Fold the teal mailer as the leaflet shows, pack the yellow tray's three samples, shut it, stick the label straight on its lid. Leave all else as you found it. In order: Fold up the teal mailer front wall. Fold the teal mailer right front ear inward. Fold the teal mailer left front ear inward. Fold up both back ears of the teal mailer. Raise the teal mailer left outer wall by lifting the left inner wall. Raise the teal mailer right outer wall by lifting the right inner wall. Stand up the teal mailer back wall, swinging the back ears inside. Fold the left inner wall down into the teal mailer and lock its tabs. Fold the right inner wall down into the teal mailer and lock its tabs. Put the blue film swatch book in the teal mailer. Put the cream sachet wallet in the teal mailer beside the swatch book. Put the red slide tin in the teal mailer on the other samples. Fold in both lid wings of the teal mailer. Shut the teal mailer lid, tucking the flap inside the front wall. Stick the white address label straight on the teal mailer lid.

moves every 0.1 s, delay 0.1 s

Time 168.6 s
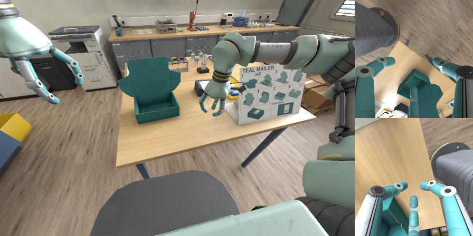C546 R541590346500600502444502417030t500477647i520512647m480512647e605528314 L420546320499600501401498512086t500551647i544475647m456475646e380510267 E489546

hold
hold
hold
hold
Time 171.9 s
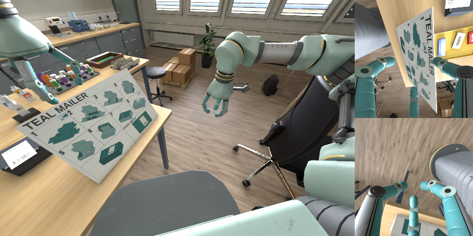C546 R541590345500600501444501417030t500477647i520512647m480512647e606527312 L419546320498600500401498512086t500551647i544475647m456475646e381510267 E489546

B505493488
B505503496
B511516500
B519527501
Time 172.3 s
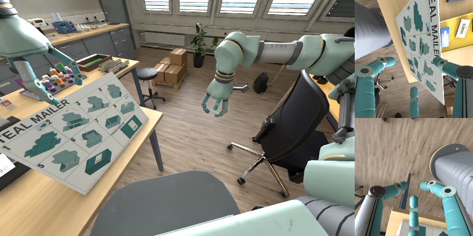C546 R540590345500600502444501417030t500477647i520512647m480512647e602527314 L419545320498600501401498512086t500551647i544475647m456475646e377510266 E489546

B522531500
B517524501
B509512500
hold
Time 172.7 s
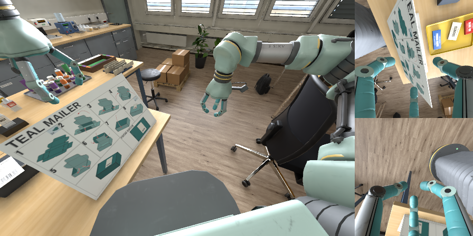C546 R542590345501600501444502417030t500477647i520512647m480512647e607527312 L420547321500600500401500511086t500551647i544475647m456475646e383510265 E489546

hold
hold
hold
hold
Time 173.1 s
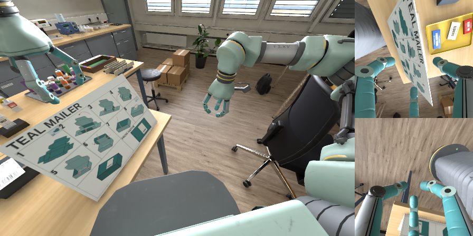C546 R541590345500600502444502417030t500477647i520512647m480512647e603528315 L420545320498600501401498512086t500551647i544475647m456475646e379510267 E489546

hold
hold
hold
hold
